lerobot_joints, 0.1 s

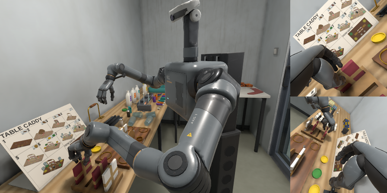R joints -11 69 29 130 94 -81 -16, 439 -347 276, 0 0 -100, 71 71 0, 50, tips 17 14 124, 27 80 125, 6 81 125, -16 80 121. L joints 47 44 -66 108 30 -47 40, 583 -7 108, 14 -8 -99, -75 64 -16, 24, tips 17 -27 124, 25 -67 125, 6 -67 125, -13 -40 66. Torso joints 683. Base. Camera 419 607 545, -23 -94 -27, -97 25 -6
{"right_j1.pos": -11.3, "right_j2.pos": 68.5, "right_j3.pos": 28.8, "right_j4.pos": 129.8, "right_j5.pos": 94.4, "right_j6.pos": -80.7, "right_j7.pos": -15.8, "right_grip.pos": 52, "right_thumb_x.pos": 16.9, "right_thumb_y.pos": 14.0, "right_thumb_z.pos": 123.6, "right_index_x.pos": 26.6, "right_index_y.pos": 80.3, "right_index_z.pos": 124.9, "right_middle_x.pos": 5.6, "right_middle_y.pos": 80.6, "right_middle_z.pos": 124.5, "right_ring_x.pos": -15.6, "right_ring_y.pos": 80.5, "right_ring_z.pos": 120.9, "left_j1.pos": 46.5, "left_j2.pos": 44.4, "left_j3.pos": -65.7, "left_j4.pos": 107.5, "left_j5.pos": 30.4, "left_j6.pos": -47.2, "left_j7.pos": 40.5, "left_grip.pos": 25, "left_thumb_x.pos": 16.5, "left_thumb_y.pos": -26.9, "left_thumb_z.pos": 123.9, "left_index_x.pos": 25.4, "left_index_y.pos": -67.4, "left_index_z.pos": 125.1, "left_middle_x.pos": 5.6, "left_middle_y.pos": -67.0, "left_middle_z.pos": 124.8, "left_ring_x.pos": -13.1, "left_ring_y.pos": -40.1, "left_ring_z.pos": 66.3, "t1.pos": 683.4, "forward.pos": 0.0, "left.pos": 0.0, "turn_left.pos": 0.0}

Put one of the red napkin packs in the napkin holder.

{"right_j1.pos": -11.3, "right_j2.pos": 68.5, "right_j3.pos": 28.9, "right_j4.pos": 129.9, "right_j5.pos": 94.4, "right_j6.pos": -80.7, "right_j7.pos": -15.8, "right_grip.pos": 52, "right_thumb_x.pos": 16.9, "right_thumb_y.pos": 13.0, "right_thumb_z.pos": 123.5, "right_index_x.pos": 26.8, "right_index_y.pos": 81.0, "right_index_z.pos": 124.9, "right_middle_x.pos": 5.6, "right_middle_y.pos": 81.2, "right_middle_z.pos": 124.5, "right_ring_x.pos": -15.9, "right_ring_y.pos": 80.7, "right_ring_z.pos": 120.9, "left_j1.pos": 46.5, "left_j2.pos": 44.4, "left_j3.pos": -65.6, "left_j4.pos": 107.6, "left_j5.pos": 30.4, "left_j6.pos": -47.2, "left_j7.pos": 40.5, "left_grip.pos": 23, "left_thumb_x.pos": 16.6, "left_thumb_y.pos": -28.8, "left_thumb_z.pos": 123.9, "left_index_x.pos": 25.3, "left_index_y.pos": -65.5, "left_index_z.pos": 125.0, "left_middle_x.pos": 5.6, "left_middle_y.pos": -65.5, "left_middle_z.pos": 124.8, "left_ring_x.pos": -13.3, "left_ring_y.pos": -39.9, "left_ring_z.pos": 66.5, "t1.pos": 683.4, "forward.pos": 0.0, "left.pos": 0.0, "turn_left.pos": 0.0}
